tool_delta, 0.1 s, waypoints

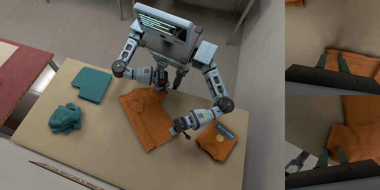R 112 1217 648, 0 100 -1, -88 -1 -47, 30. L 199 1218 314, 0 100 0, -88 0 -48, 32. Base. Camera 1239, -3 89 45, 100 3 0

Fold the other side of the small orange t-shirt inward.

R500500503 L500500503501500500500 B500500500
